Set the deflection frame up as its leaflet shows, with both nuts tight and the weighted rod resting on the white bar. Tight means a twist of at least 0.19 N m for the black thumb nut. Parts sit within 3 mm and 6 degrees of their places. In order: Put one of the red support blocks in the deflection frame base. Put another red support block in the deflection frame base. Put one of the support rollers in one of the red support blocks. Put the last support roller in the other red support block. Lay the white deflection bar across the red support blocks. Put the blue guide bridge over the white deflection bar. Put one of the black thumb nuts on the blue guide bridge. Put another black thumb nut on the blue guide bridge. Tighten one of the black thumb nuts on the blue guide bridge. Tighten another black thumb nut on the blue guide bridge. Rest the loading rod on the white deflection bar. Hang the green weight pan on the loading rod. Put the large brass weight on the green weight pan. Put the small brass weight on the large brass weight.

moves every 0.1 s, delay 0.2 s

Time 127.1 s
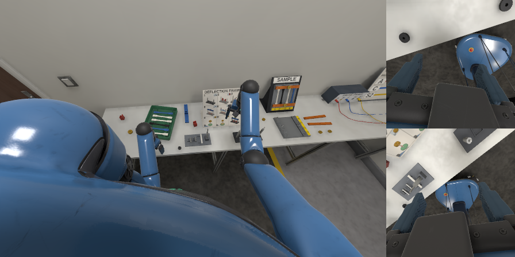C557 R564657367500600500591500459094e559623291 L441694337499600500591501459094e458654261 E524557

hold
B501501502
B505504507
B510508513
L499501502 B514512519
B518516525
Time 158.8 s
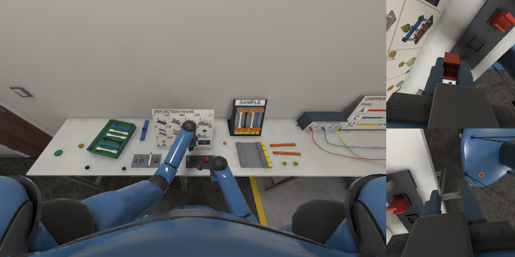C554 R531707307500600500499500400038e560654232 L499698350499600500528500404026e464647279 E500554

L514513479500516500500
L512518483500513500500
L508520489500509500500
L503519495500504500500
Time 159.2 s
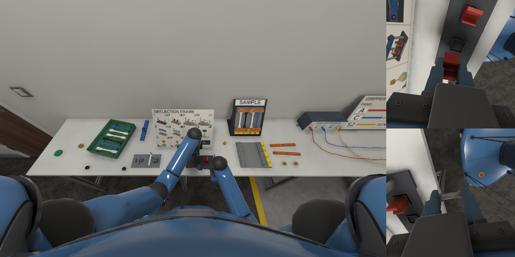C554 R531707307500600500499500400038e560654232 L505702342500600500506500400026e464649273 E500554

L500512499
hold
hold
hold
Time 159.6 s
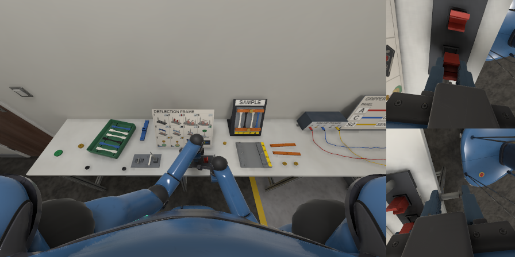C554 R531707307500600500499500400038e560654232 L506709340500600500500500400026e463650272 E500554

hold
hold
L500501500
L500502501
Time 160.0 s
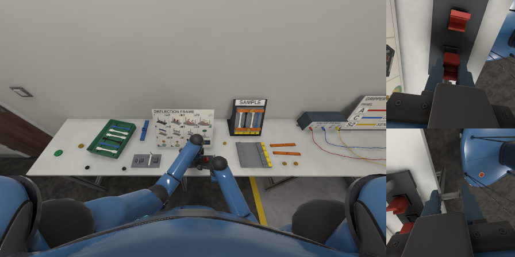C554 R531707307500600500499500400038e560654232 L506709340500600500500500400026e463650272 E500554

L500503501
L500504500
L500504500
L500504500
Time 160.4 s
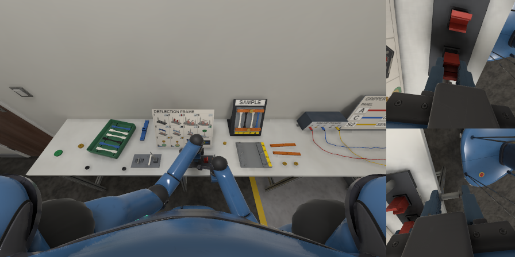C554 R531707307500600500499500400038e560654232 L506711340500600500500500400026e464650272 E500554

L500504500
L500504500
L500503500
L500503500
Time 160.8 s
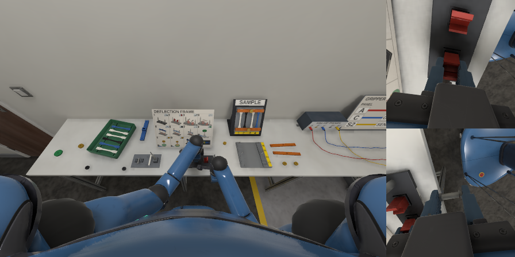C554 R531707307500600500499500400038e560654232 L506713340500600500500500400026e464650272 E500554

L500504499
L500503499
L500502499
L500502500
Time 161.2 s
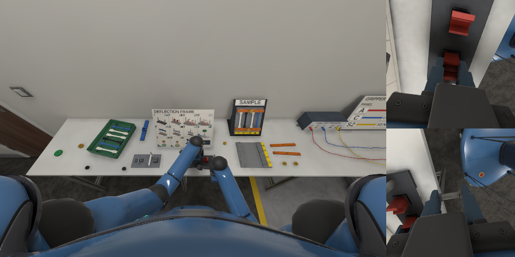C554 R531707307500600500499500400038e560654232 L506714340500600500500500400026e464650272 E500554

L500503500
L500503500500500500514
hold
hold
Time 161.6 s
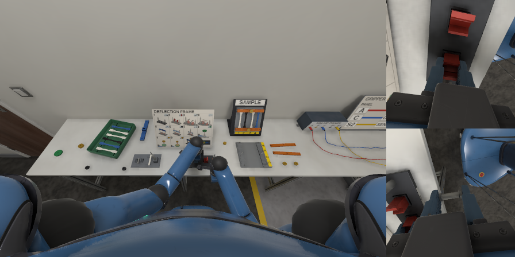C554 R531707307500600500499500400038e560654232 L506715340500600500500500400026e464650273 E500554

hold
hold
hold
hold
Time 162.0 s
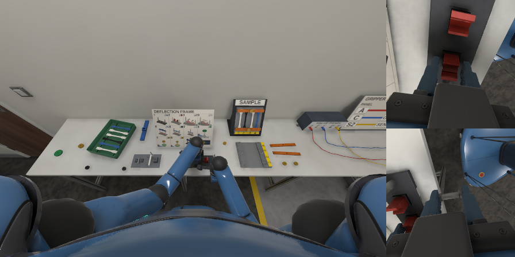C554 R531707307500600500499500400038e560654232 L506716340500600500500500400040e464650272 E500554

hold
L500488500
R500499502 L498477500500500500520
R497497509 L485474500
R495496518 L470476500
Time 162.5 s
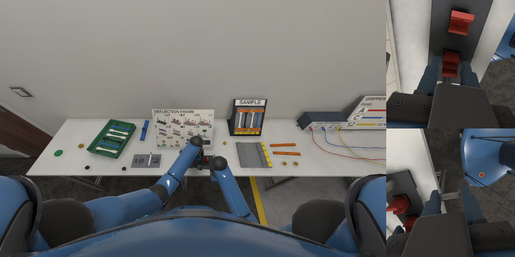C554 R531707307500600500499500400038e559654232 L506711340500600500500500400040e463650272 E500554

R492496528 L457484501
R489497535 L448492501
R488498541 L445497501
R488498543 L445498500
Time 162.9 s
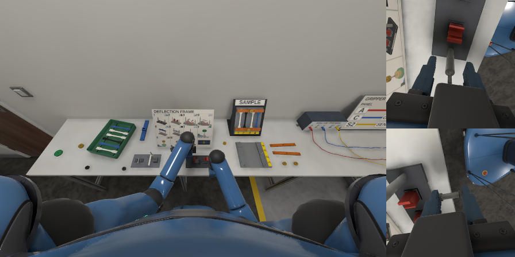C554 R528706319500600500499500400038e555655244 L488703340500600500500500400060e456652267 E500554

R489498540 L446499500
R491500533 L446500500
R494503523 L446500500
R496505513 L446500500
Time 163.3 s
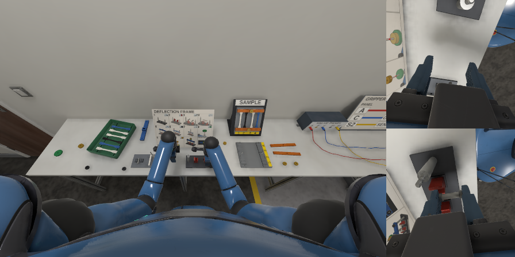C554 R523706336500600499499499400038e549654261 L464703340500600500500500400060e450654262 E500554

R498504506 L445500500
L445500500
L445501500
L446502501501501501500
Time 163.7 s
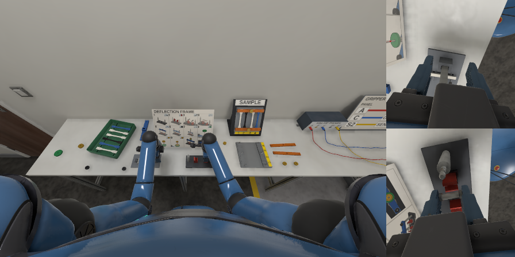C554 R522707340500600500499500400038e548653264 L437703340500600500500500400060e446654262 E500554

L446504501
L446507501
L452513501
L461517501
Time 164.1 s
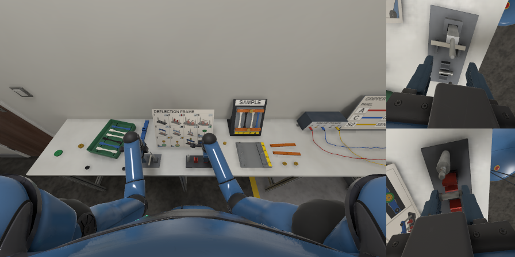C554 R522707340500600500499500400038e548653264 L413705341500600500499500400060e441653265 E500554

L475519500
L488518500
L497511500
L500503500500500500500
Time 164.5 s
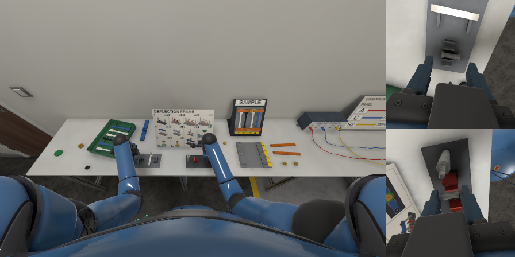C554 R522707340500600500499500400038e548653264 L405713341500600500499500400060e437652268 E500554

L500500500
hold
hold
hold
R501501499
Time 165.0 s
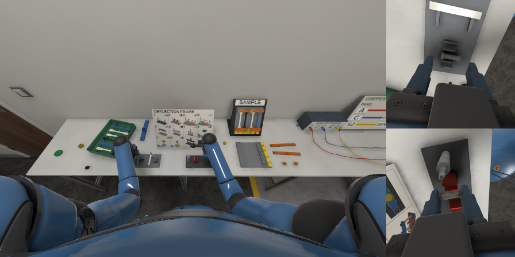C554 R522707340500600500499500400038e548653264 L404714341500600500499500400060e437652268 E500554

R501502499
R501504499
R500505500
R500505500
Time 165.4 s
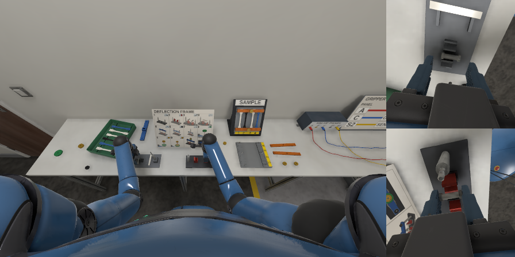C554 R523708339500600500499500400038e548653264 L404714341500600500499500400060e437652268 E500554

R500504500
R500505499
R500505500
R500504500
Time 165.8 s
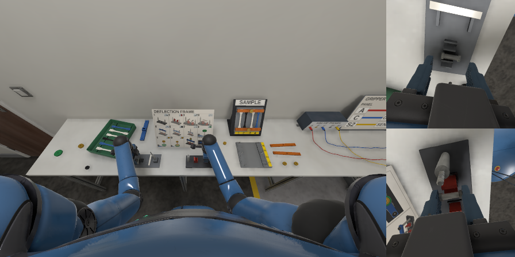C554 R523711339500600500499500400038e548653264 L404714341500600500499500400060e437652268 E500554

R500503500
R500503499
R500503500
R500503500
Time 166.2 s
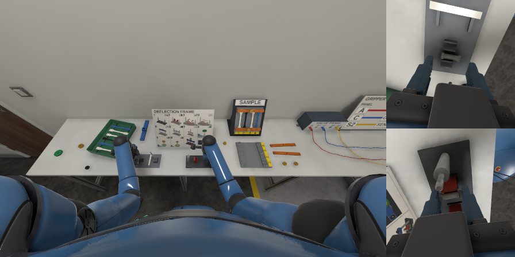C554 R523713339500600500499500400038e548653264 L404714341500600500499500400060e437652268 E500554

R500503500
R500502500500499500516
R500501500
hold
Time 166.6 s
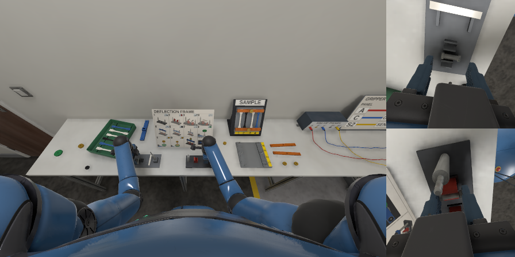C554 R523714339500600500500500400038e548653264 L404714341500600500499500400060e437652268 E500554

hold
hold
hold
hold
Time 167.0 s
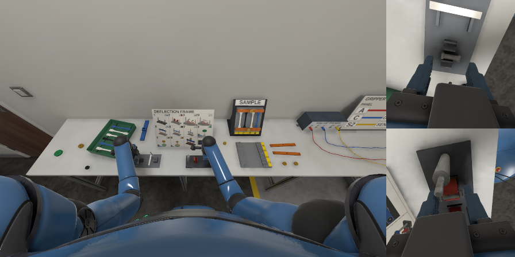C554 R523714340500600500500500400054e548653264 L404714341500600500499500400060e437652268 E500554

hold
hold
hold
L500506500
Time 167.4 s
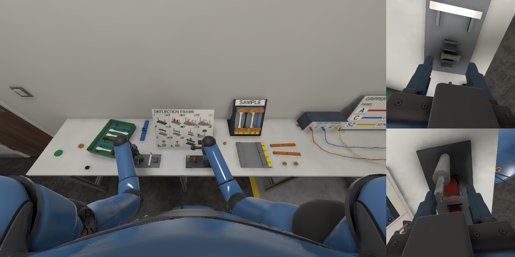C554 R523714340500600500500500400054e548653264 L404714341500600500499500400060e437652268 E500554

L500513500500501500500
L500516500
L500516500
L500513500
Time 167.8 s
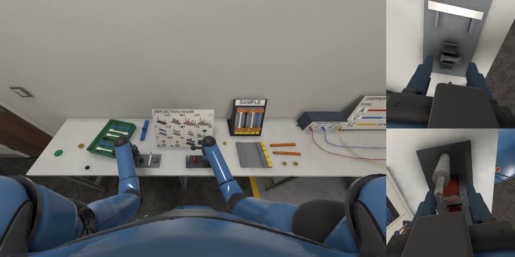C554 R523714340500600500500500400054e548653264 L404718341500600500498500400060e437652269 E500554

L500509500
L500505500
hold
hold
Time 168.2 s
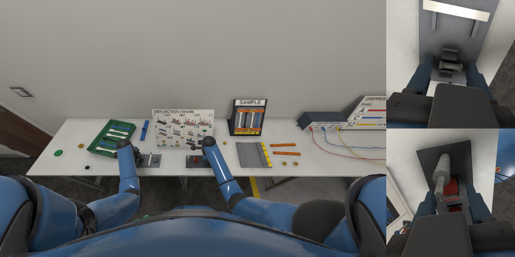C554 R523714340500600500500500400054e548653264 L404723341500600500498500400060e436652269 E500554

L500500499500500500460
L501500499500500500460
L500499500500500500460
L500499500
hold
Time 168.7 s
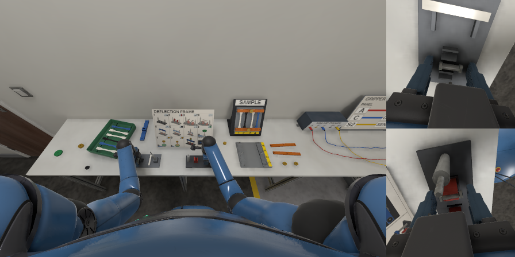C554 R523714340500600500500500400054e548653264 L404723341500600500498500400060e437652269 E500554

L500500500500500500460
L500500500500500500490
L500500500500500500490
L500499500500500500490
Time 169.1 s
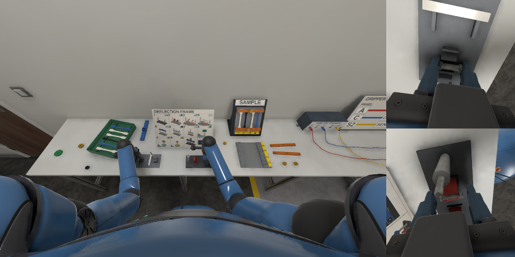C554 R523714340500600500500500400054e548653264 L404723341500600500498500400038e436652269 E500554

L500495500
L500490499
L500486500
L500486500
L500491500
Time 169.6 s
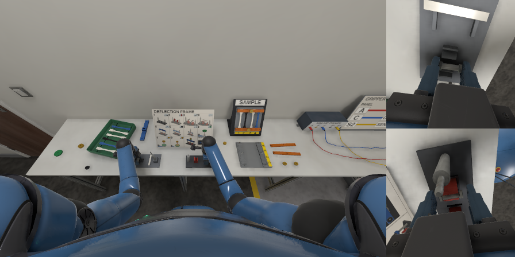C554 R523714340500600500500500400054e548653264 L404719341500600500498500400038e437652268 E500554

hold
hold
R500489500 L500488498
R502477500 L500477493
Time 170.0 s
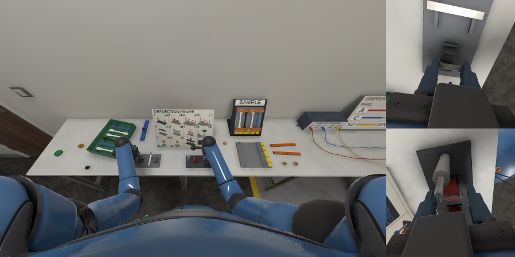C554 R523714340500600500500500400054e548653264 L404717341500600500498500400038e437652268 E500554

R510470501 L501474479
R521469502 L503477465
R534476505 L511486457
R545486505 L522495457
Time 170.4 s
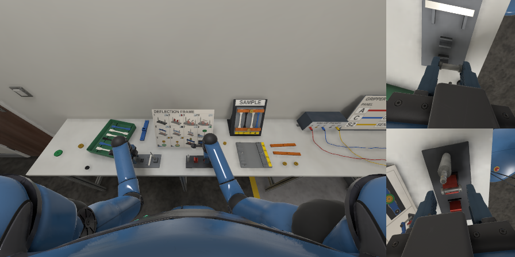C554 R527702340500600500500500400054e550653264 L405707332500600500498500400038e440654260 E500554

R549492499 L537499467
R549494491 L548500479
R547495483500501499500 L553501488
R544496476 L554501493
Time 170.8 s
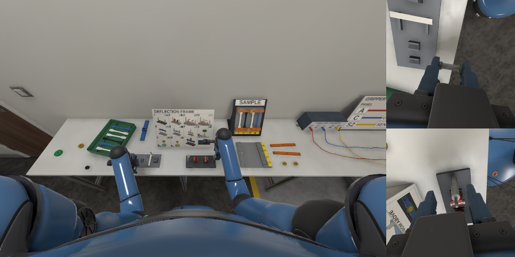C554 R545698340499600500500500400054e554654261 L416705319500600500498500400038e448655244 E500554

R537496474 L555500496
R530496475 L555500498500499499500
R523497480 L555500499
R516499486 L555501500
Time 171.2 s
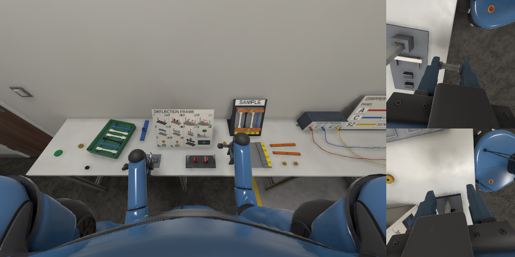C554 R563696330500600500499500400054e555655252 L440705316499600500498500400038e447655236 E500554

R508500493 L555501500
R503500498 L556500501
L556500503
L555500505
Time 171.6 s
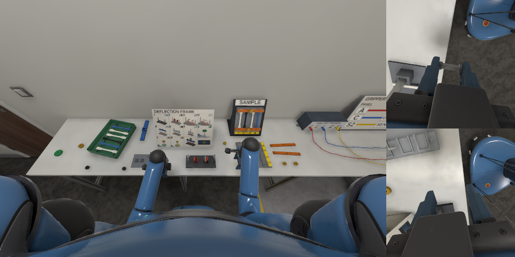C554 R569695325500600500499500400054e555655248 L465705315499600500499500400038e445655239 E500554

L554499509
L553499515
L549500524500499499500
L543500533
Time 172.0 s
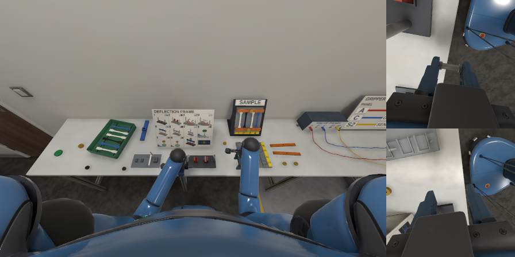C554 R569695325500600500499500400054e555655248 L489705318499600500499500400038e450655251 E500554

L532499539
L520499540
L509503531
L503506519500500500500
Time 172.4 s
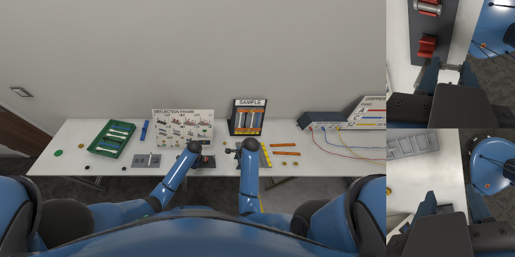C554 R569695325500600500499500400054e555655248 L506706334500600500500500400038e461651268 E500554

R499499499 L500504509
hold
hold
hold
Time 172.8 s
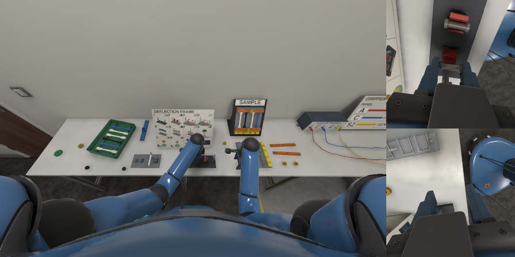C554 R569695325500600500499500400054e555655248 L507707340500600500500500400038e464650272 E500554

hold
L500501501
L500503501
L500503500
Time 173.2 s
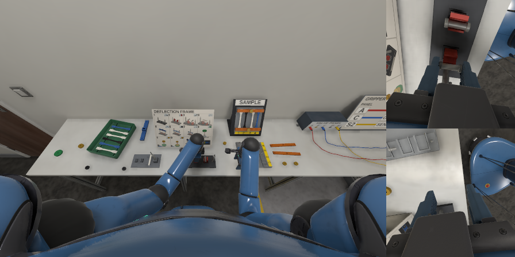C554 R569695325500600500499500400054e555655248 L507708340500600500500500400038e464650272 E500554

L500503499
L500504499
L500504500
L500504500
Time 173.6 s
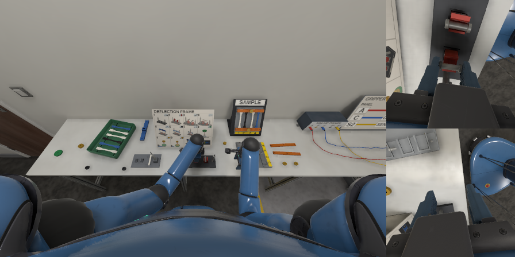C554 R569695325500600500499500400054e555655248 L507709340500600500500500400038e464650273 E500554

L500504500
L500504500
L499504500
L500503500
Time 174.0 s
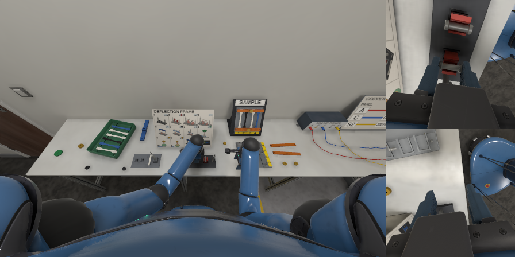C554 R569695325500600500499500400054e555655248 L507711340500600500500500400038e464650273 E500554

L500503499
L500503500
L500503500
L500503500
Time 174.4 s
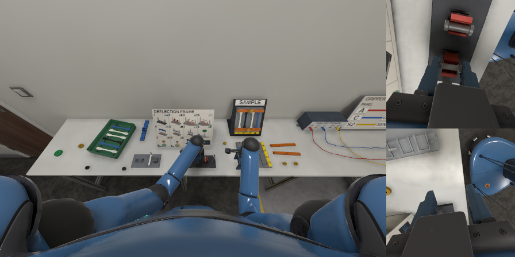C554 R569695325500600500499500400054e555655248 L507713340500600500500500400038e464650273 E500554

L500503500500500500516
hold
hold
hold
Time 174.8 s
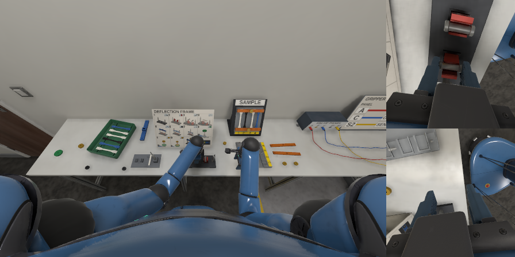C554 R569695325500600500499500400054e555655249 L507714340500600500500500400038e464649273 E500554

hold
hold
hold
hold
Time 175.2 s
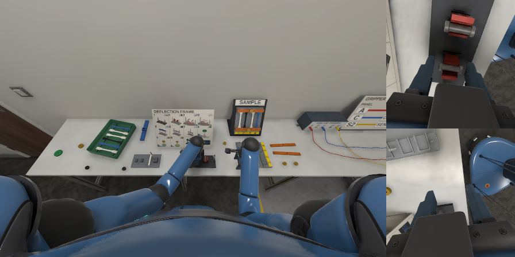C554 R569695325500600500499500400054e555655248 L507714340500600500500500400054e464649273 E500554

hold
L500488499
L500477497500500500468
L500474484
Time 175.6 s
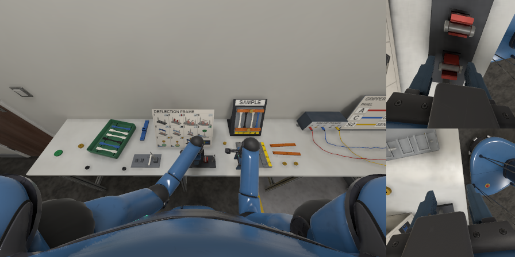C554 R569695325500600500499500400054e555655248 L507712340500600500500500400054e464650272 E500554

L499477468
L494487457500497500500
L487496453500493500500
L476499463499488499500
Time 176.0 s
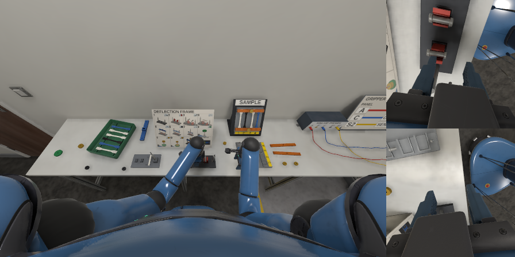C554 R569695325500600500499500400054e555655248 L505703325500600501503501400027e459653263 E500554

L468500478499483498500
L464501489499481498500
L464501494499482499500
L465501497499482499500
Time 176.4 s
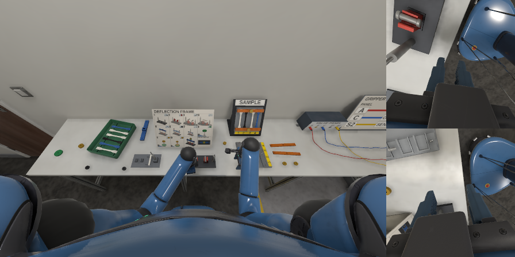C554 R569695325500600500499500400054e555655249 L493703317503600501525500403022e449655249 E500554

L465500499499481499500
L464500500499481499500
L464500500499482499500
L464500501499482499500
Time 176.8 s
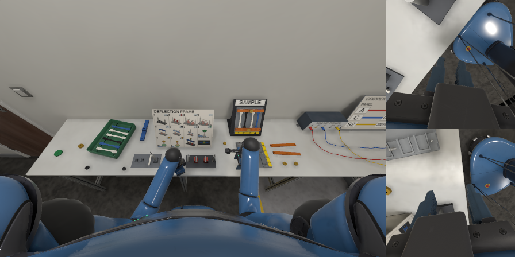C554 R569695325500600500499500400054e555655248 L477703316505600500551497414022e445655242 E500554

L464500501499481499500
L465500501499481499500
L465500501499482499500
L464500501498482499500
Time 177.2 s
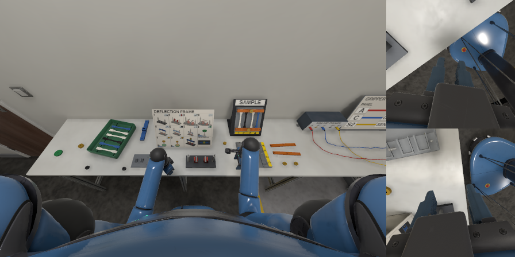C554 R569695325500600500499500400054e555655248 L459703316508600500576494435022e446655237 E500554

L464500501498482499500
L464500502498481499500
L464500503498481499500
L464500504498482499500
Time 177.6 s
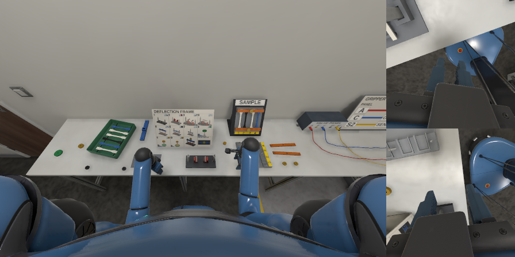C554 R569695325500600500499500400054e555655248 L445703317511599500590490457022e448655238 E500554

L465500506498482499500
L465499512498482499500
L466499519498483499500
L473500533498486500500
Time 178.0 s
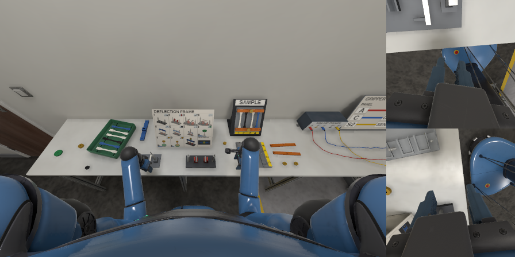C554 R569695325500600500499500400054e555655249 L429703320513599500598487484022e447655245 E500554

L482502544498491500500
L492510544499496500500
L498517537
L500520521
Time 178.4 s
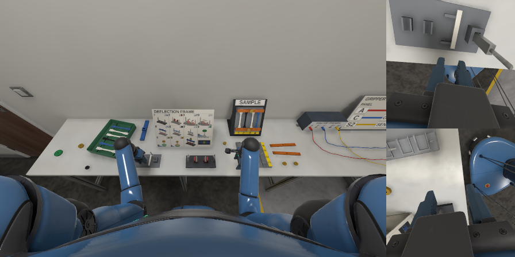C554 R569695325500600500499500400054e556655248 L421706338515599499599485499022e441653262 E500554

L501519507
L501511501
hold
hold
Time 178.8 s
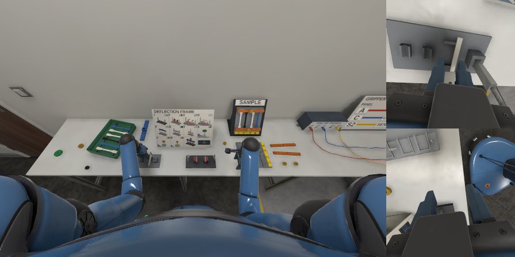C554 R569695325500600500499500400054e555655249 L421712343514599500599486499022e439652268 E500554

hold
L506505500
L511510499
L509515499
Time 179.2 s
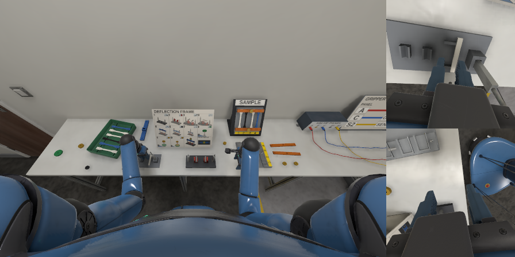C554 R569695325500600500499500400054e555655248 L423714342514599500599486499022e440652267 E500554

L504518499
L502516500
L500512500
L500506500
